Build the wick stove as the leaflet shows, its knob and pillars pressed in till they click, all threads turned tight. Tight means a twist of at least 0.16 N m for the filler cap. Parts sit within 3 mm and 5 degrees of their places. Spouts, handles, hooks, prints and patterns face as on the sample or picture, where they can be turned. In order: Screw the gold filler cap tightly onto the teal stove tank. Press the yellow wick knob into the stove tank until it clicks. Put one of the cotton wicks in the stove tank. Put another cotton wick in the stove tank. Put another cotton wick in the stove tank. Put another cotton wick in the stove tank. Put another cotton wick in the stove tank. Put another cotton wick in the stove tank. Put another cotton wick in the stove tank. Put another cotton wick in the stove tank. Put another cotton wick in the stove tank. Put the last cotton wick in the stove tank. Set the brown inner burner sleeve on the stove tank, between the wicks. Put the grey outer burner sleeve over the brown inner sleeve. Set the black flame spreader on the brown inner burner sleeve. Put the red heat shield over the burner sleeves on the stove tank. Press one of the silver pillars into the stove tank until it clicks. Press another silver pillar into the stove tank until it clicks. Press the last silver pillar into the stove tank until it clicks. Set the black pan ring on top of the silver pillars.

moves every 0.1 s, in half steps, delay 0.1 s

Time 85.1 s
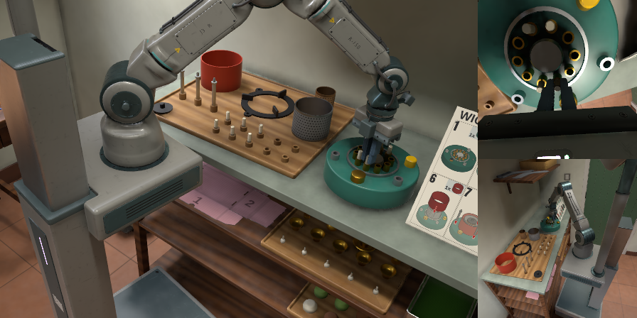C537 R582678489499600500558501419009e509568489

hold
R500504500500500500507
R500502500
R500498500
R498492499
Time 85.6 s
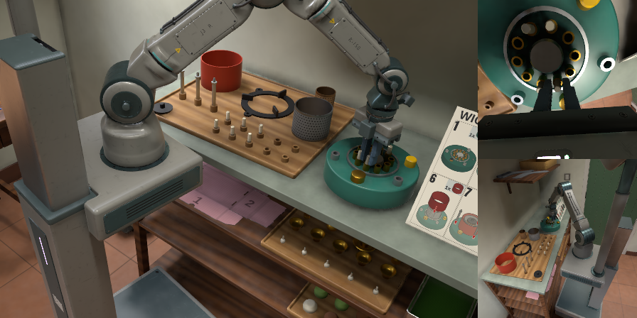C537 R582678489499600500558501419016e509568489

R498472499
R496456502
R485458514500502500500
R467476527500508500500
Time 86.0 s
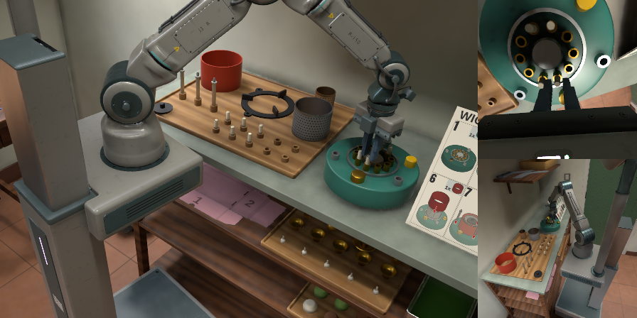C537 R581673489499600500558501419016e507566489

R444494550500512500500
R422504567500516500500
R407512580500520500500e446462547
R401516583500522500510e445466549
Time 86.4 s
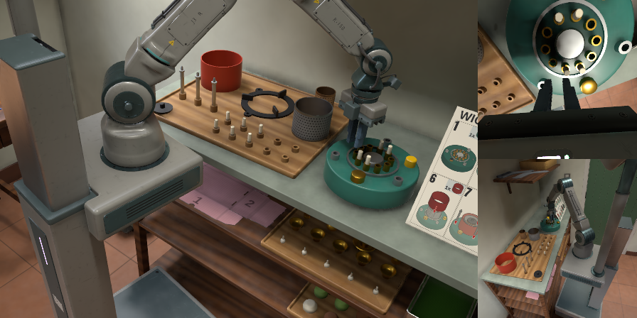C537 R571671499499600500552501414016e499559494

R399518586500520500500
R399518586503520499500
R399518586503522499500
R399518586502522501500
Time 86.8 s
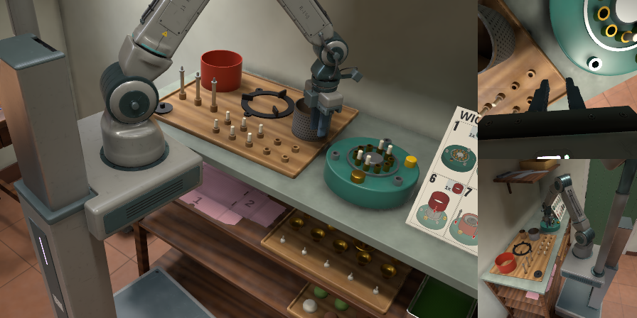C537 R550674516500600500538500407026e487552503

R399520586500520500500
R402520585500520500500
R410522576502518501500
R423522566502516501500
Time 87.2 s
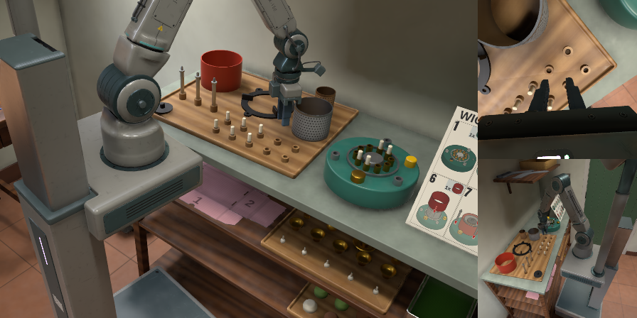C537 R529678534501600500523500403026e477549512

R450522544500512500500
R472518527500508500500
R489512510
R496504502
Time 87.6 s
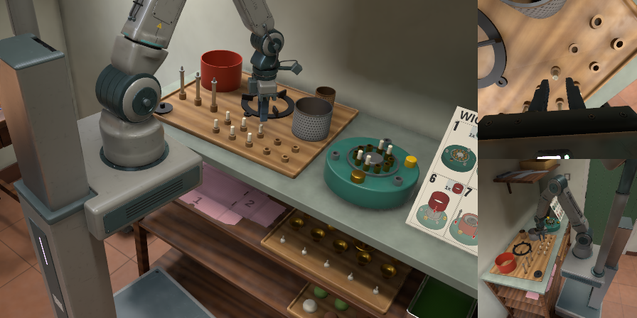C537 R517682544501600500514499401026e473550519

hold
hold
R503508499501500503500
R503520499500500504500
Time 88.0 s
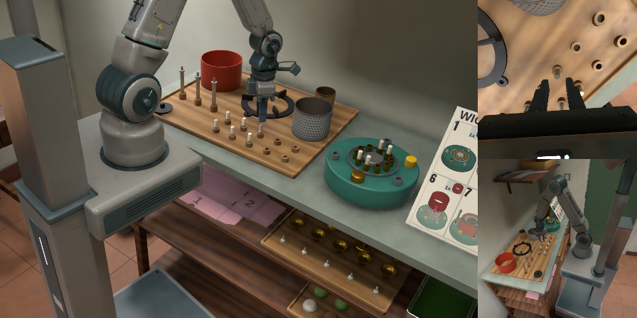C537 R516683545501600500514500401026e473550519

R503534499
R502540501
R502536501
R502526501
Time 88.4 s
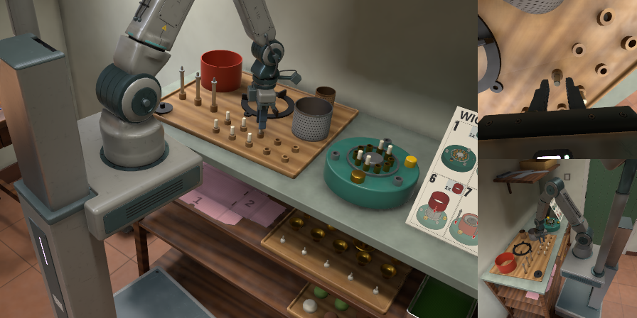C537 R517690544499600500513500401026e478554522

hold
hold
hold
R500500500500500500481
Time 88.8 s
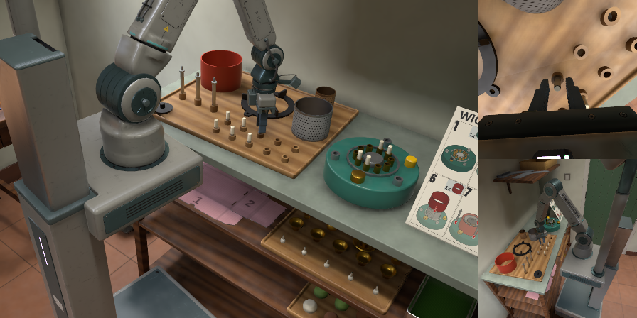C537 R517692544499600500514500401026e480555523

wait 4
R500500500500500500497
hold
hold
R500474500
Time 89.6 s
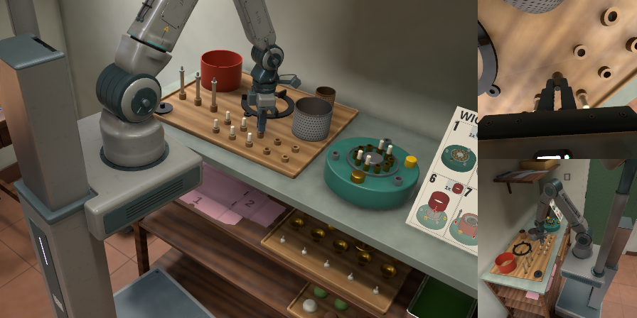C537 R517692545499600500514500401009e480555523

R502450497
R514448488
R535462477
R565472462
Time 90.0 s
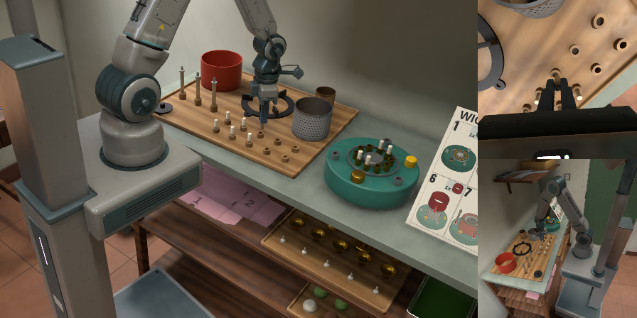C537 R519684543499600500514500401009e476552519

R586472447
R602474436
R609476432
R610476431
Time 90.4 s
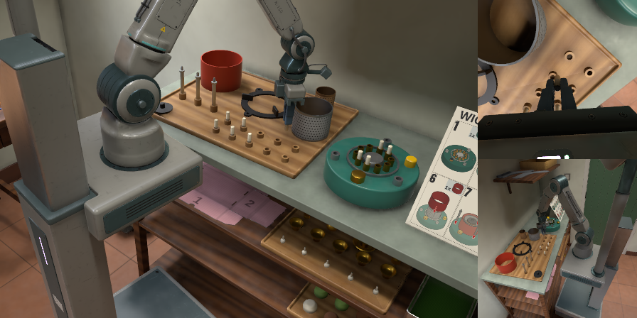C537 R537678532498600500514500401009e481552513

R610474431
R610476431
R609476432
R610476433
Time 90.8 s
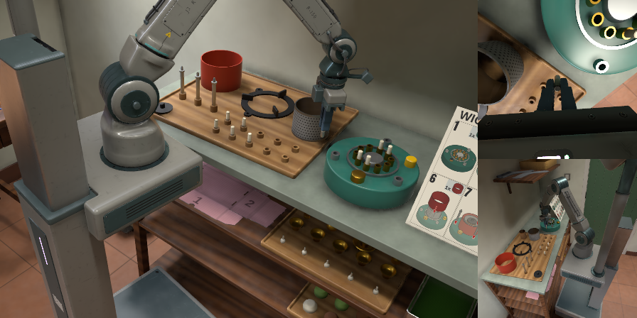C537 R560673518498600500514501401009e492557507

R609476432
R609478432
R608482434
R599492441
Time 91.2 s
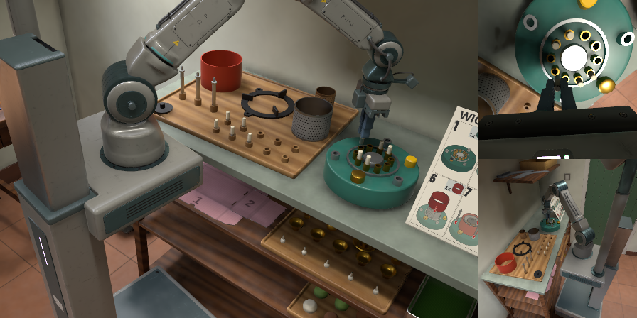C537 R583669504498600501514501401009e505565501

R582504449500502500500
R555514468
R528520484
R509514496499500497500
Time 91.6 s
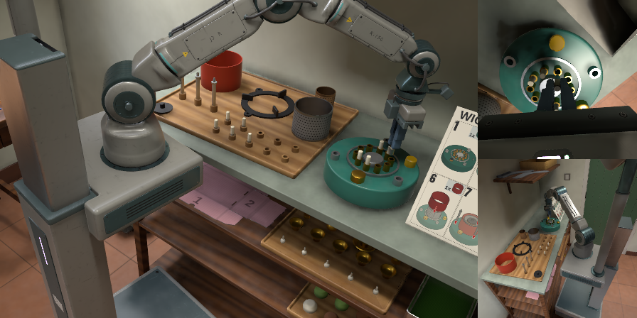C537 R598670495497600501513501401009e516578495

hold
hold
hold
hold
R499502502
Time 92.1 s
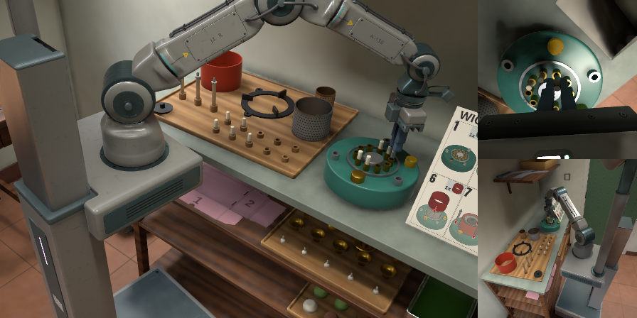C537 R599672495498600501513501401009e517579495

R499506502
R498508503
R499510502
R499512502
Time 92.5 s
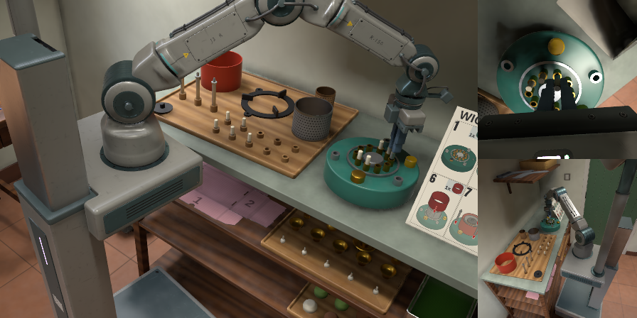C537 R599673495499600501513501401009e517580495

R500512500
R500512500
R500512500
R500514500
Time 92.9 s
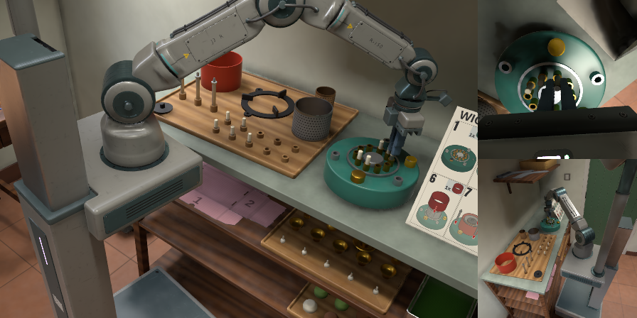C537 R599675495499600501513501401009e518580496

R500516500
R500518500
R500518500
R500516500
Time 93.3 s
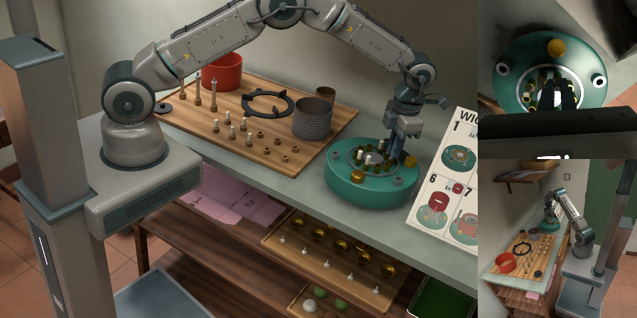C537 R599677495499600501513501401009e518581496

R500512500
hold
hold
R500504500500500500507
R500502500
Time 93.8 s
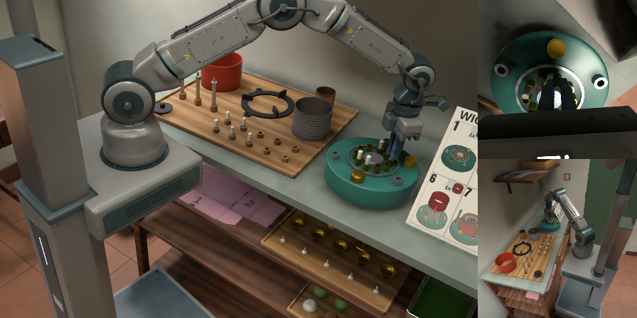C537 R599678495499600501513501401009e519582496

hold
R500494500
R500472500
R497454501
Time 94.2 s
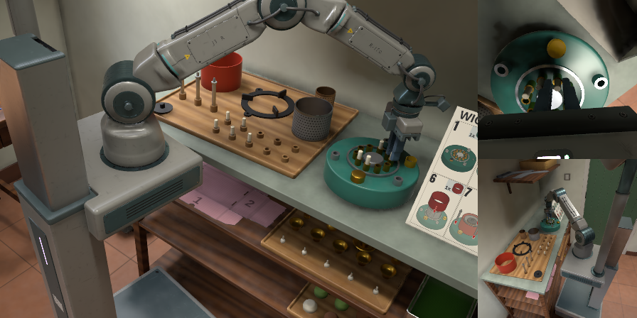C537 R599678495499600501513501401016e518582496

R482458510
R463474522500498500500
R436492541500496500500
R411502554500494500500
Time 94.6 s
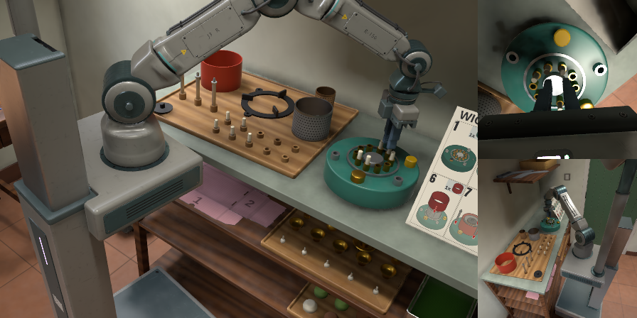C537 R594670498499600501514501401016e514576497

R396510561500494500500
R389512564500494500510
R384516561
R380516559500496500500
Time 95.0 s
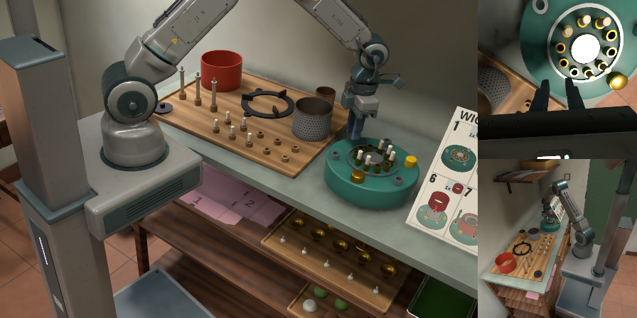C537 R572672511499600501518501402026e502563502

R381516554500494500500
R378514550500494500500
R376516547500494500500
R375516541501494503500
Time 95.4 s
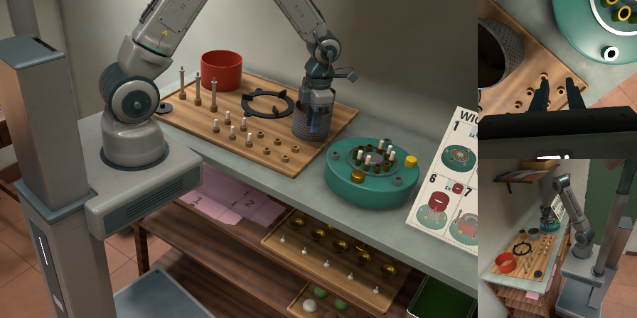C537 R546675522500600500521500402026e488553506

R375516537501494503500
R377516533500494500500
R386518529
R405520526500496500500
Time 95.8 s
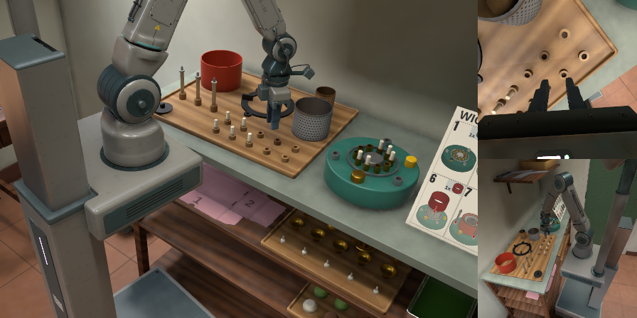C537 R520679529501600500526500403026e475547508

R436520517
R464518509
R486512503
hold
